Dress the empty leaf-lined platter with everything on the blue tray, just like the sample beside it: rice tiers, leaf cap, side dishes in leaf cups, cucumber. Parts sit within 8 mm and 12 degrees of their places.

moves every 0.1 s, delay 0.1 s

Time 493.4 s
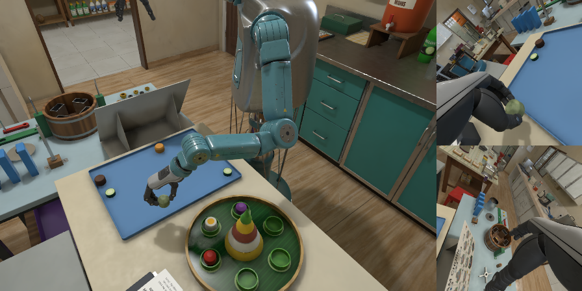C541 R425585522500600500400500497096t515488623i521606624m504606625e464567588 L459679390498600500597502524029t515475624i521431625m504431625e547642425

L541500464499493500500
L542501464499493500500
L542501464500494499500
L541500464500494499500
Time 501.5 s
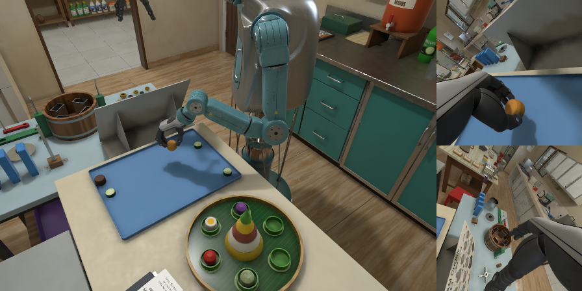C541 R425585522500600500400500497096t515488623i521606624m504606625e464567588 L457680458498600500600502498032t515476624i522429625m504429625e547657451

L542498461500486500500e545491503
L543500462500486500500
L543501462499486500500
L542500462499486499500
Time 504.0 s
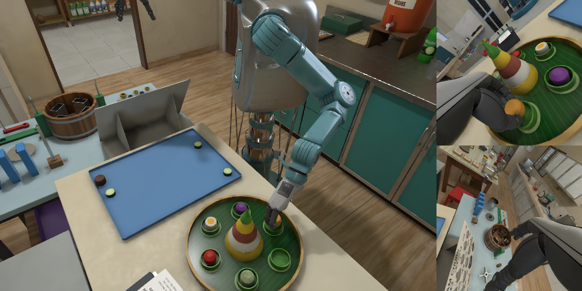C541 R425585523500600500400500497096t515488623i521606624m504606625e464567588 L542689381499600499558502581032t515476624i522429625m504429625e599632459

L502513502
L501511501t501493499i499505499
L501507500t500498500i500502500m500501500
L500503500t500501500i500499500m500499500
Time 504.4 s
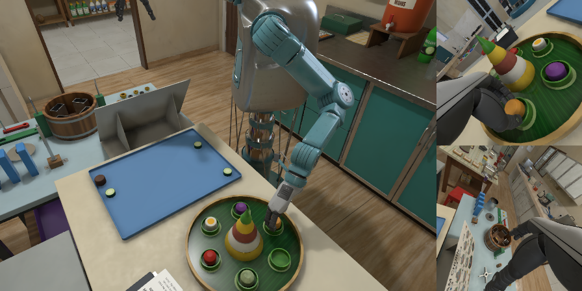C541 R425585522500600500400500497096t515488623i521606624m504606625e464567588 L543693382499600499558502581032t515476624i521429625m504429625e598634461

Lt500501500i500499500m500498500
Lt500501500i500498500m500498500
Lt500502500i500498500m500497500
Lt500505500i500495500m500496500
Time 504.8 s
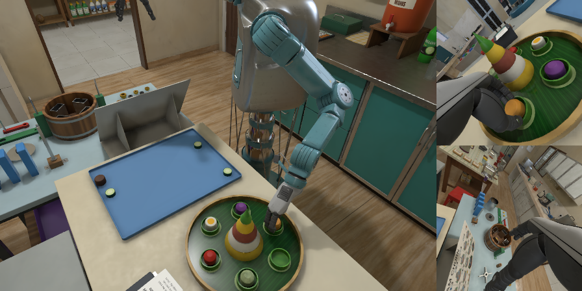C541 R425585522500600500400500497096t515488623i521606624m504606625e464567588 L543694382499600499558502581036t515478624i521427626m504427625e598634461

Li500497500m500497500
hold
L499494501
L496484503
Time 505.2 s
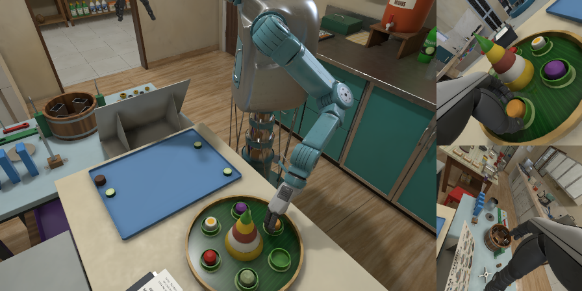C541 R425585522500600500400500497096t515488623i521606624m504606625e464567588 L543694382499600499558502581044t514482624i521423626m504423625e598634461

L486476509500501500500t501501500
L472475519500503500500
L459481525501504500500
L451490526501505501500
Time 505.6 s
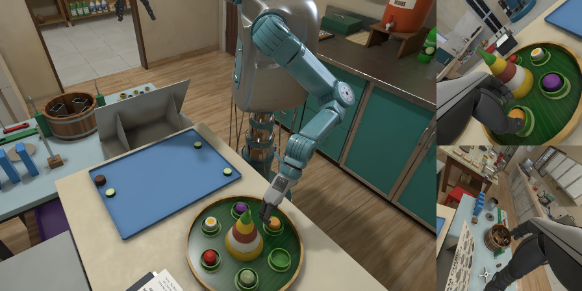C541 R425585522500600500400500497096t515488623i521606624m504606625e464567588 L537686386499600499560502580045t515483624i521423626m504423625e598633461

L447496524501505501500
L446498522501505501500e477518486
L445499521501506501500e477513478
L445500519501506501500e473514478
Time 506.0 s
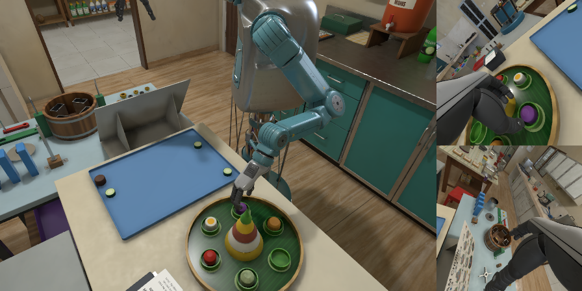C541 R425585522500600500400500497096t515488623i521606624m504606625e464567588 L516683396498600500565501576045t515483624i521423626m504423625e591640458

L444500517501505501500e465518480
L443500516501505501500
L443500516500505501500
L444500515500505501500
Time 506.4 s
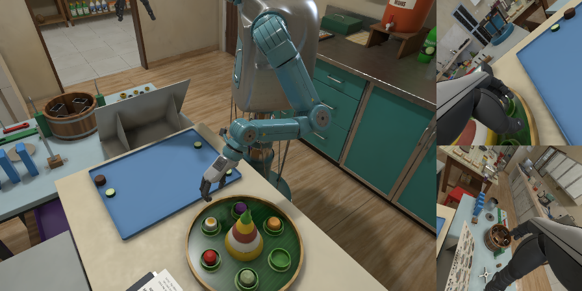C541 R425585522500600500400500497096t515488623i521606624m504606625e464567588 L493683403497600501571501571045t515483624i521423626m504423625e577647449

L444500514501506501500
L444500514501506501500
L443500514501505501500
L443500515501505501500
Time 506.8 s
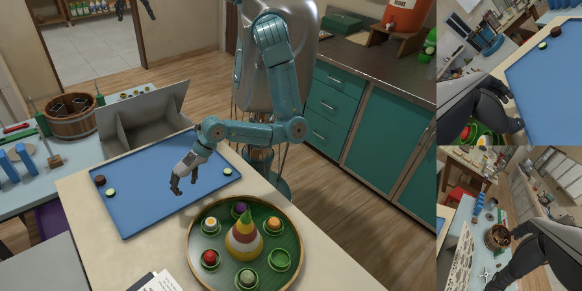C541 R425585522500600500400500497096t515488623i521606624m504606625e464567588 L469683409496600502576501565045t515483624i521423626m504423625e558652443

L444500515501505501500
L444500515501505501500
L443499515501506501500
L443499514500506501500
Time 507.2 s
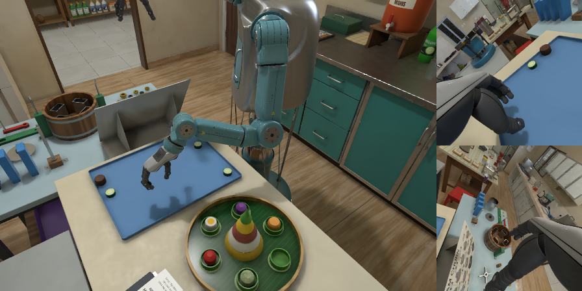C541 R425585522500600500400500497096t515488623i521606624m504606625e464567588 L445683415496600504580501559045t515483624i521423626m504423625e536653441

L444500514500505501500
L444500515501505501500
L444500515501505501500
L443500515501505502500
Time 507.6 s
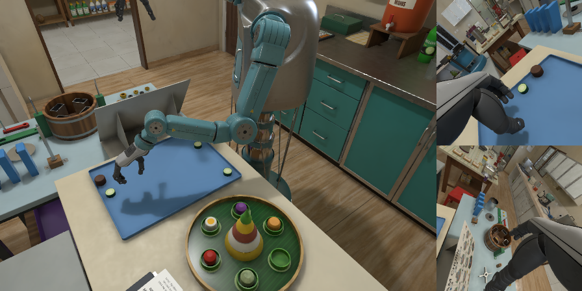C541 R425585522500600500400500497096t515488623i521606624m504606625e464567588 L422683421496600505585501553045t515483624i521423626m504423625e515649443

L444503515501505502500
L445508515501505501500
L454514513501505501500
L469519509
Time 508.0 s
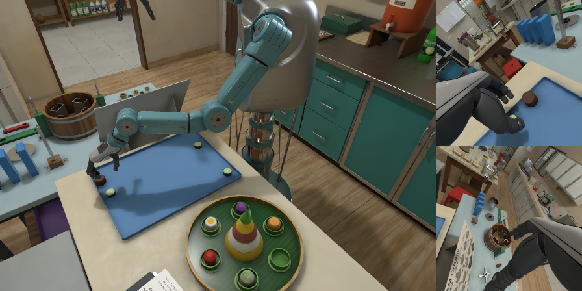C541 R425585522500600500400500497096t515488623i521606624m504606625e464567588 L398684427496600507588501547045t515483624i521423626m504423625e494639448

L484517505
L494510503500501501500
L499503501
hold
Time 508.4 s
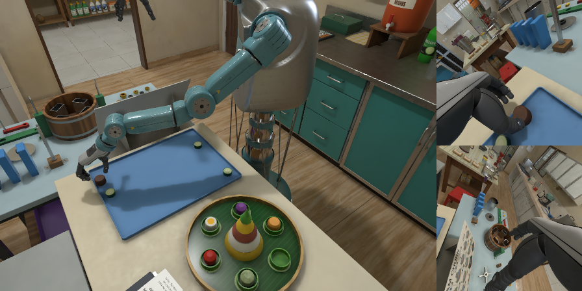C541 R425585522500600500400500497096t515488623i521606624m504606625e464567588 L390690429495600507590501544045t515483624i521423626m504423625e484630452

hold
hold
hold
L501508500
L501516501t500497500i500503500m500503500
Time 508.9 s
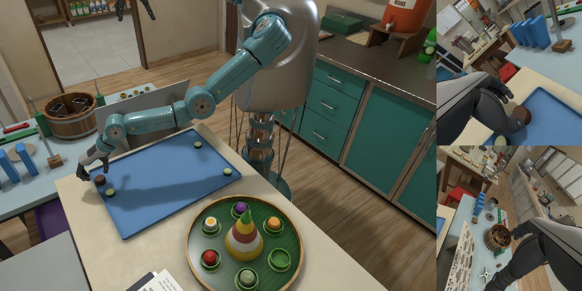C541 R425585522500600500400500497096t515488623i521606624m504606625e464567588 L390690429495600507590502544045t515483624i521423626m504423625e484630452

L501517501t500491500i500509500m500509500
L500513500t500497500i500503500m500503500
L500507500t500494499i500504499m500502499
Lt500491498i499506499m500503499
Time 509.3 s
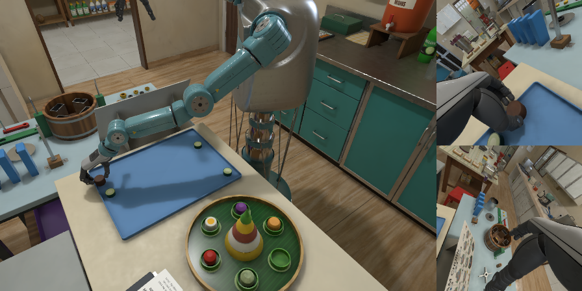C541 R425585522500600500400500497096t515488623i521606624m504606625e464567588 L390696430495600507590502544034t515478625i521429626m504429626e482628452

Lt501489498i499507499
L500498500
L500490499i500507498m501503499
L502479497500499500500t501491498i500508498
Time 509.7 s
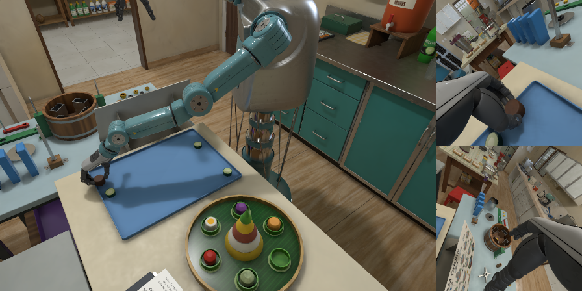C541 R425585522500600500400500497096t515488623i521606624m504606625e464567588 L390696430495600507590502544029t515475624i521430625m504430625e482628453

L511469491
L521463484500498500500
L531465476500497500500
L537470471501496500500
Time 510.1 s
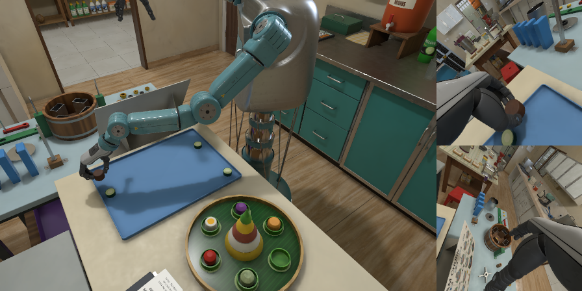C541 R425585523500600500400500497096t515488623i521606624m504606625e464567588 L394685426494600507589502545029t515475624i521431625m505431625e490635449

L541478468501496499500
L542483466500496499500
L543488465500496500500
L544491464500495500500
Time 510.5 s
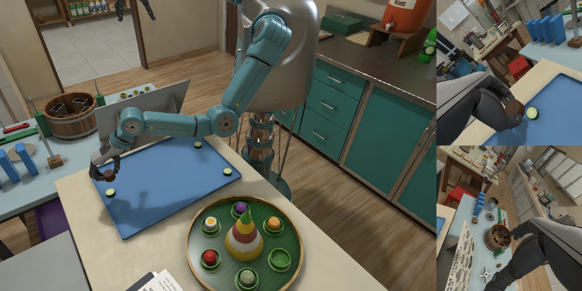C541 R425585522500600500400500497096t515488623i521606624m504606625e464567588 L410675414494600507586502550028t515475624i521431625m505431625e504641439

L544495464500495499500
L544498465500496499500
L544500465501496500500
L545500464500495500500
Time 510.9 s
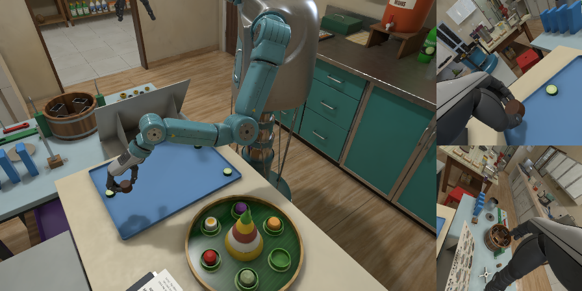C541 R425585522500600500400500497096t515488623i521606624m504606625e464567588 L429672399494600506583502556028t515475624i521431625m505431625e518644432

L545500464500495500500
L544500465500496499500
L544499465500496499500
L544500465500495499500
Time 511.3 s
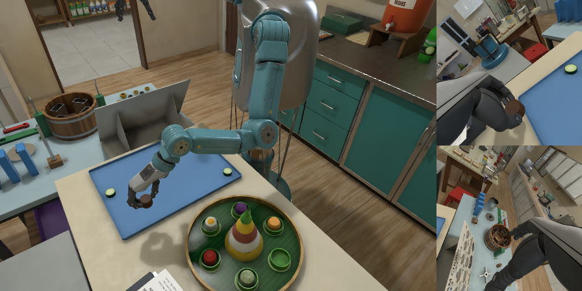C541 R425585522500600500400500497096t515488623i521606624m504606625e464567589 L447672384493600506579502561028t515475624i521431625m505431625e533644427

L544500464500495500500
L544500464500495500500
L544500465500495500500
L545500466500495499500
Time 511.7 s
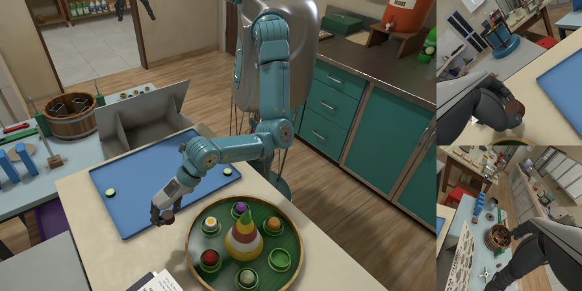C541 R425585522500600500400500497096t515488623i521606624m504606625e464567589 L466672370492600506575502566028t515475624i521431625m505431625e544642424

L546500467499496499500
L547500469499496500500
L549500473500495500500
L552501477500495499500
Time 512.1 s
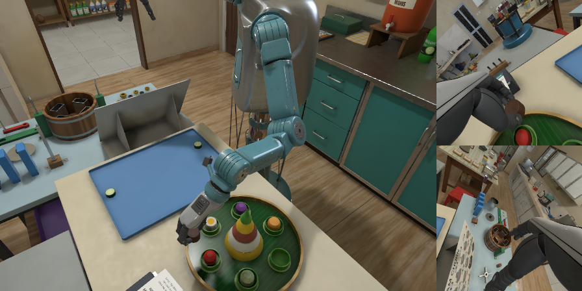C541 R425585522500600500400500497096t515488623i521606624m504606625e464567589 L485672356492600505571502571028t515475624i521431625m505431625e552639423

L554501483500495499500
L555500488500496500500
L555502493500496500500
L556504498500495499500
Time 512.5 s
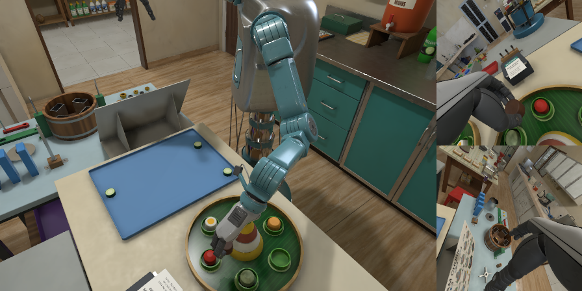C541 R425585522500600500400500497096t515488623i521606624m504606625e464567589 L507672349492600505566502575028t515475624i521431625m505431625e562638425

L555509503500495499500
L553513508500496500500
L549521511500496500500
L542527512500496500500
